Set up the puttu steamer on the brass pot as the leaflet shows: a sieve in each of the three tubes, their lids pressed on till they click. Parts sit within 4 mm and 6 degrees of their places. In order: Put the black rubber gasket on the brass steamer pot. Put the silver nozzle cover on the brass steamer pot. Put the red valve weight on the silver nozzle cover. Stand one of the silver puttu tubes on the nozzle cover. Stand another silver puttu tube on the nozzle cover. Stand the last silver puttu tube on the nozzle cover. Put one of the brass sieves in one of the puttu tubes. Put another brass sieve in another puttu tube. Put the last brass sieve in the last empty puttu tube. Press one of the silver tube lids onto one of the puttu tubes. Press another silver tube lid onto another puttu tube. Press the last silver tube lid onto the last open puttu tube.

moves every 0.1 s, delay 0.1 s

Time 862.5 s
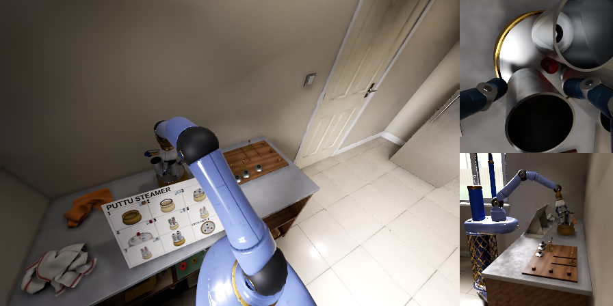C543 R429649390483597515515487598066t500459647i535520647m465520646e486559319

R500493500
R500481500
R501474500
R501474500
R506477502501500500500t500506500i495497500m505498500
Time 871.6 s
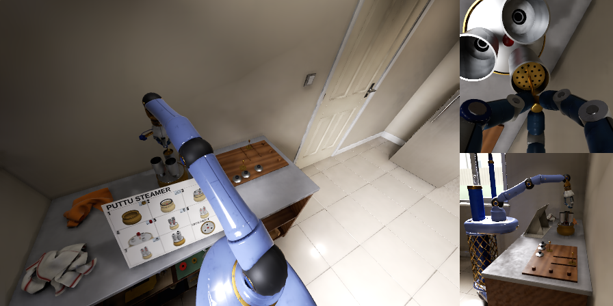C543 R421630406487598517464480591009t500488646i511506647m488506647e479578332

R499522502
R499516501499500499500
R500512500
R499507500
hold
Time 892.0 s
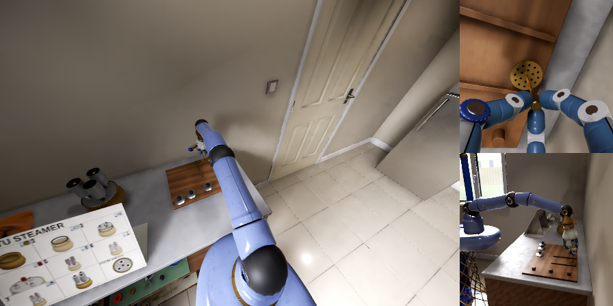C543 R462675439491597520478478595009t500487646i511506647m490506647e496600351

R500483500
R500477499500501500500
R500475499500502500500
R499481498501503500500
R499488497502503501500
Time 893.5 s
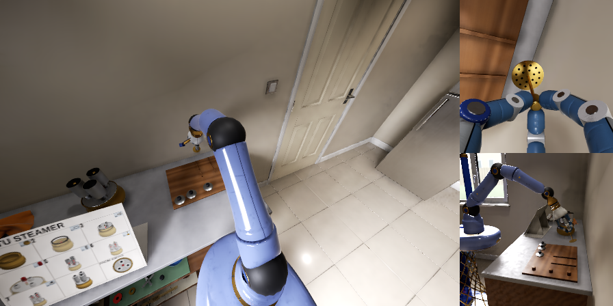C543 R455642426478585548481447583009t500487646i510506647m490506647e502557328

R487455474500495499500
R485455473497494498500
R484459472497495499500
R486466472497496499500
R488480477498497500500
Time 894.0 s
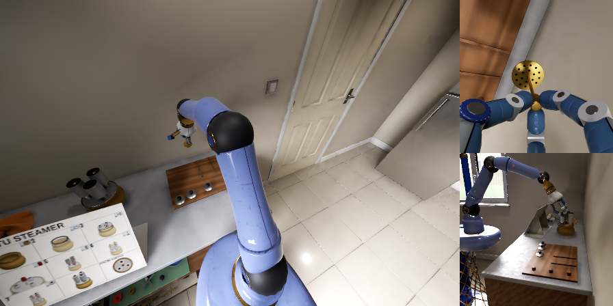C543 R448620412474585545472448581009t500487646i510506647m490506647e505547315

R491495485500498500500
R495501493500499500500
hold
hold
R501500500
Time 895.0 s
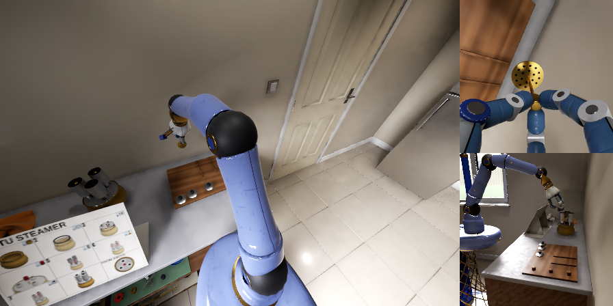C543 R444615405473586543470449581009t500487646i511505647m490506646e506545311

B500526500
B500531500
B500536499
B500541499
B500544500
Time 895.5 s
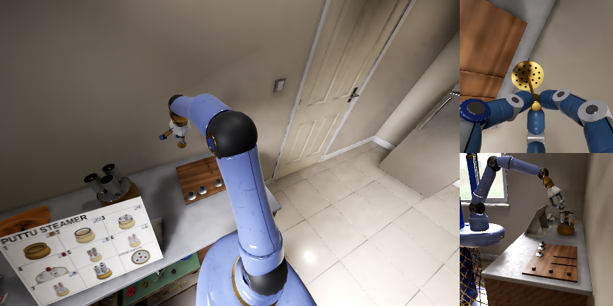C543 R444615405473586543470449581009t500487646i511505647m490506646e505545311

B500547500
B500550500
B500552500
B500553500
B500553499
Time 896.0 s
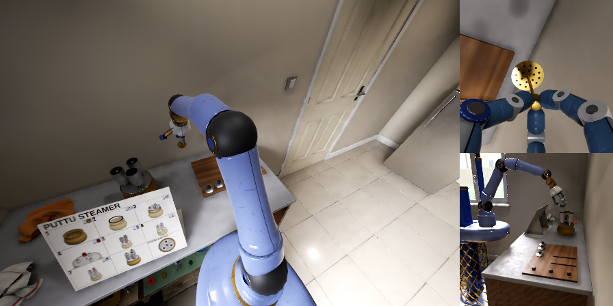C543 R444615405473586544470449581009t500487646i511505647m490506646e508545312

B500552499
B500551500
B500550500
B500547500
B500544500
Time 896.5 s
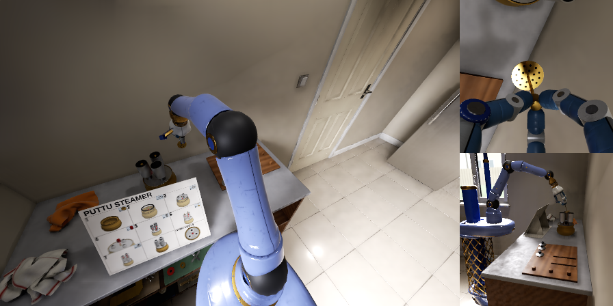C543 R444615405473586544470449581009t500487646i511505647m490506646e505545311

B500540500
B500535500
B500530499
B500525499
B500520500
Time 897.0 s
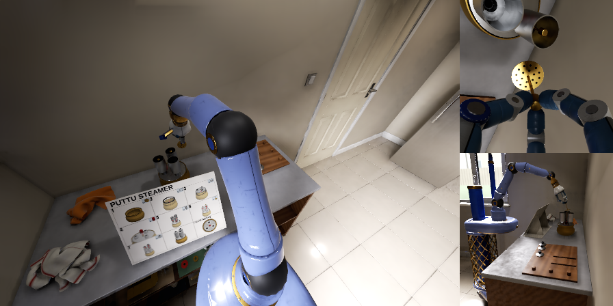C543 R444615405473586544470449581009t500487646i511505647m490506646e506545311

B500514500
B500508500
hold
hold
Ri491496495
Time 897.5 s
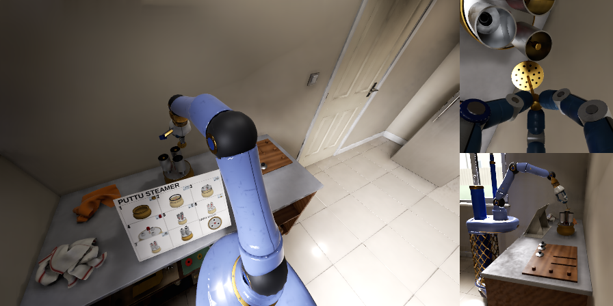C543 R444615405473586544470449581009t500487646i511505647m490506646e505545311

hold
hold
hold
R497499493497499498500
R492500486493499497500
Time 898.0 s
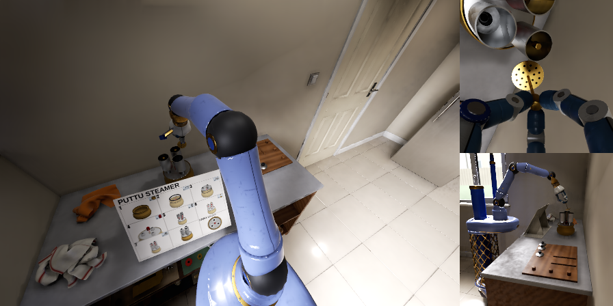C543 R444615405473586543469450581009t500487646i511506647m490506646e505545311

R489505482490499495500
R488510480487498493500
R490511482488498494500
R492510486492498496500
R495506492496499498500
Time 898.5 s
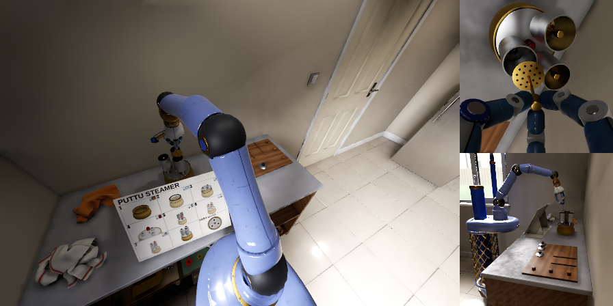C543 R439619395481595525463469588009t500487646i511506647m490506647e500548314

R498502497498500499500
hold
hold
R501505500498500499500
R500512501497500498500
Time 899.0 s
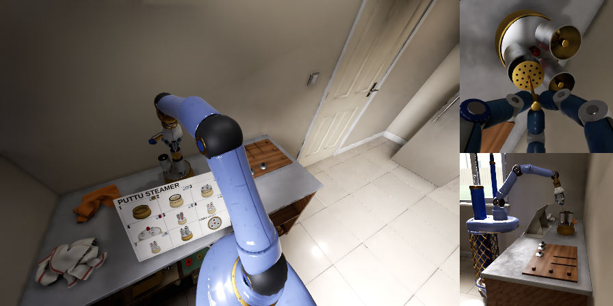C543 R438620393482596522462473588009t500487646i511506647m490506647e499549315

R499516502497500498500
R499518502498500498500
R498524502497500498500
R497529503496500497500
R498527503496500497500
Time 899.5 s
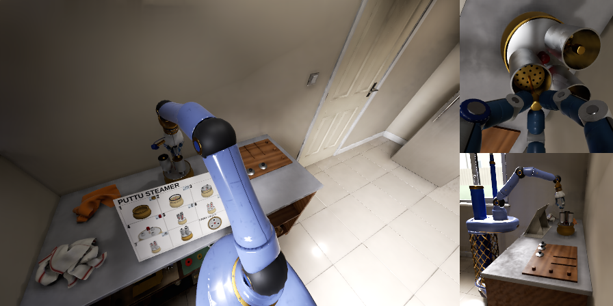C543 R437631394486598516461480590009t500487646i511506647m490506647e496554320

R499521502
R500515501
R500512500500500500500i492494495m509497495
R500507500
hold
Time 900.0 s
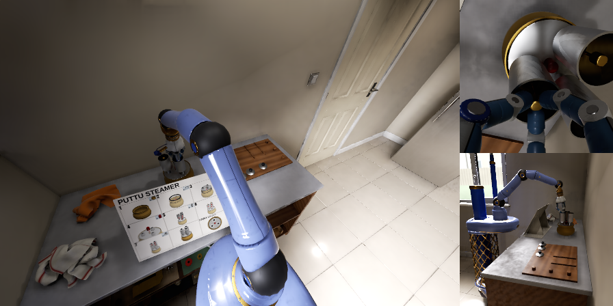C543 R437641395489598513461483590009t500487646i511506647m490506646e493559324

hold
hold
hold
Rt500503499i495498498m504498498
Rt500499500i499500500m500499500
Ri501500500m499500500
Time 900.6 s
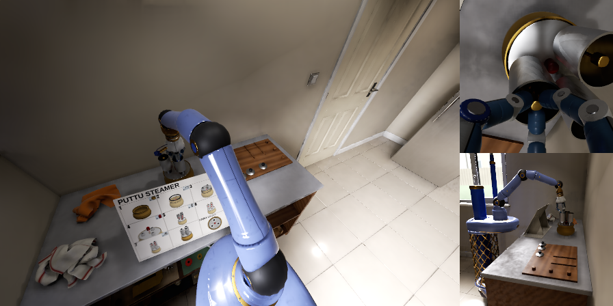C543 R437642395489598513461483590009t500487646i511505647m490506646e492559324

Rt500498500i502501500m499501500
hold
hold
R501495500
R501487500
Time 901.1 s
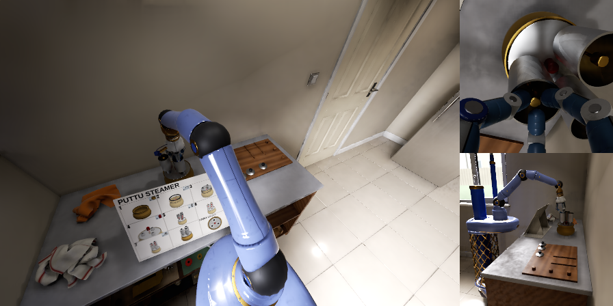C543 R437641395489598513461483590013t500485647i513506647m489507647e492559324

R505482502501502501500t500495500i504503500m495503500
R513483506503504502500t500492500i507505500m492505500
R522487510506506504500m492504500
R530494511509508507500
R533500511511510509500
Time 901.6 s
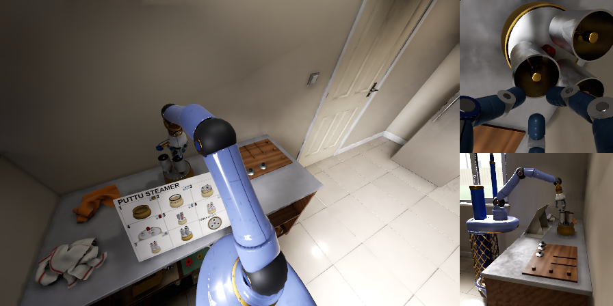C543 R441635397487598517465479591024t500479647i518510647m484510646e497554321

R534504509512510509500
R533508508512511508500
R533510507512512508500
R531510506509511507500
R527510505506510506500
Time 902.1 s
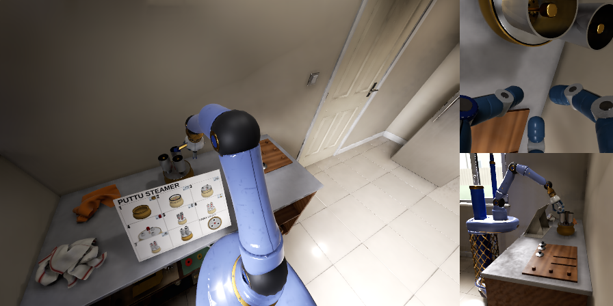C543 R460637404477587543490454588031t500477647i520511647m480511647e507545312

R523510504504509504500
R521509503502509503500
R524510503500510503500
R532514504498513504500
R538518504497516505500
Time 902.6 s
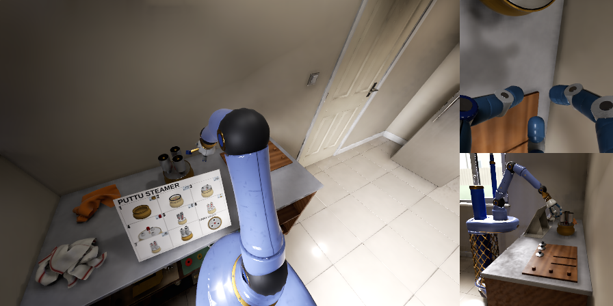C543 R472641406478583552508448585031t500477647i520511647m480511647e511543310

R540520503498517506500
R538520502498516505500
R533517501498514504500
R526514500498511503500
R520511499497508502500
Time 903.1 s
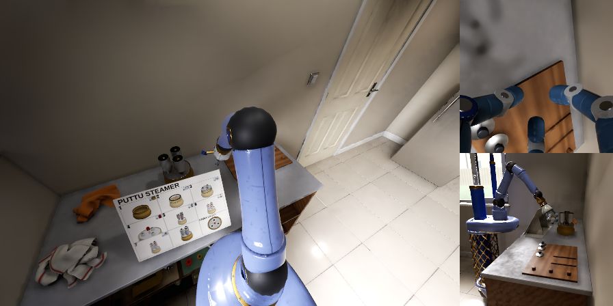C543 R493652407486583554539454580031t500477647i520511647m480511647e515545314

R521511499496509502500
R527515498494511502500
R534519497492513502500
R539522496491515501500
R539524493491514501500
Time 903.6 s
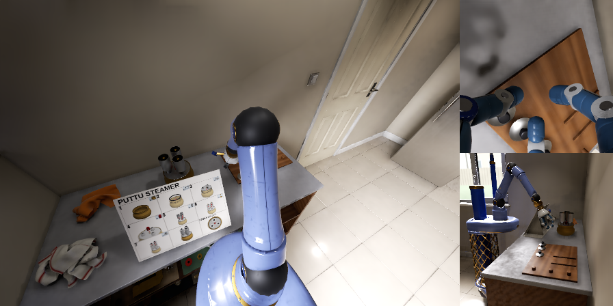C543 R508660406493587548556464574031t500477647i520511647m480511647e518547319

R535523492493511501500
R527520493496508501500
R516517495498506501500
R508511497
R503505499500501500500
